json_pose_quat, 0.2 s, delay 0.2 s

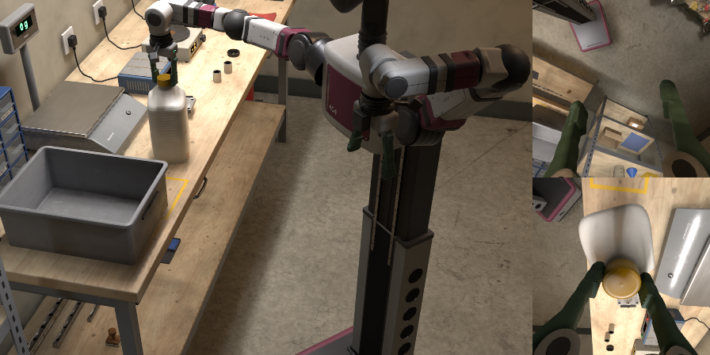R 308 -651 266, 0 0 -100, 58 -82 0, 46. L 268 290 500, 0 0 -100, 0 100 0, 100. Camera 1080 1221 1340, -42 -69 -59, -85 52 -1
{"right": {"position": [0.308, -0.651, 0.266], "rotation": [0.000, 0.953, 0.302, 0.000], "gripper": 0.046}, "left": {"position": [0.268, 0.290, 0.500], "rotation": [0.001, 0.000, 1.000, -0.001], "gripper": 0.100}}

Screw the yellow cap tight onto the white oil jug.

{"right": {"position": [0.311, -0.651, 0.258], "rotation": [-0.007, 0.991, -0.134, -0.004], "gripper": 0.037}, "left": {"position": [0.268, 0.291, 0.500], "rotation": [0.001, -0.001, 1.000, -0.001]}}
